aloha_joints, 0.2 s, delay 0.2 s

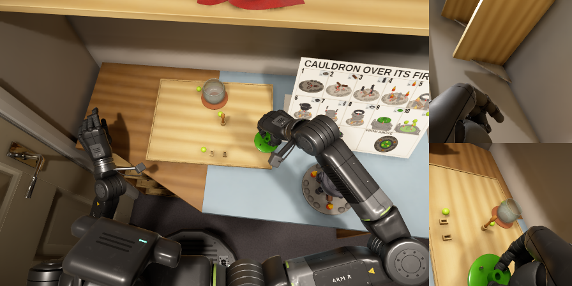R joints 136 78 -106 115 106 -67 -1, 443 -298 156, 1 1 -100, 78 63 1, 5, tips 16 33 124, 16 60 125, 7 45 62, -10 43 56, -22 42 51. L joints 17 14 -21 133 -59 -47 53, 522 213 154, 94 25 -24, -23 -9 -97, 22, tips 15 -21 124, 15 -72 125, 7 -43 74, -10 -40 66, -22 -39 60. Torso joints 187. Base. Camera 120 -179 927, 37 4 -93, 1 -100 -4
[0.296, 0.248, -0.362, 2.327, -1.023, -0.820, 0.919, 0.23, 0.015, -0.021, 0.124, 0.015, -0.072, 0.125, 0.007, -0.043, 0.074, -0.010, -0.040, 0.066, -0.022, -0.039, 0.060, 2.380, 1.359, -1.855, 2.006, 1.852, -1.177, -0.017, 0.05, 0.016, 0.033, 0.124, 0.016, 0.060, 0.125, 0.007, 0.045, 0.062, -0.010, 0.043, 0.056, -0.022, 0.042, 0.051, 0.187, 0.000, 0.000, 0.000]

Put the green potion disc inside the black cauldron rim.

[0.296, 0.249, -0.361, 2.328, -1.023, -0.820, 0.919, 0.23, 0.015, -0.022, 0.124, 0.015, -0.072, 0.125, 0.007, -0.043, 0.074, -0.010, -0.040, 0.065, -0.021, -0.039, 0.059, 2.435, 1.597, -1.751, 1.984, 1.845, -1.414, -0.090, 0.00, 0.016, 0.043, 0.121, 0.017, 0.049, 0.121, 0.007, 0.045, 0.062, -0.010, 0.043, 0.056, -0.022, 0.042, 0.051, 0.187, 0.000, 0.000, 0.000]
